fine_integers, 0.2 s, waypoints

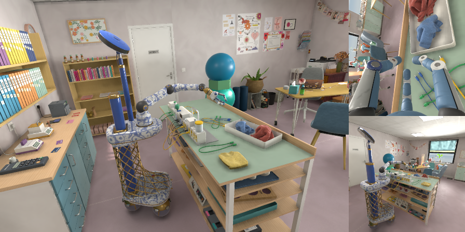R 820 -121 1106, 69 -45 -57, -48 30 -82, 28, tips 0 -22 147, 19 11 146, -20 11 146. Base. Camera -2 -1665 1660, 20 91 -36, 97 -24 -8
81996,-12112,110635,-11757,21510,-11316,2833,0,-2188,14693,1897,1106,14645,-1954,1145,14616,0,0,0

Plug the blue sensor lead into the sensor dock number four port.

81999,-12141,110626,-11753,21509,-11307,2809,0,-2263,14691,1885,1100,14648,-1931,1141,14606,2693,3576,1
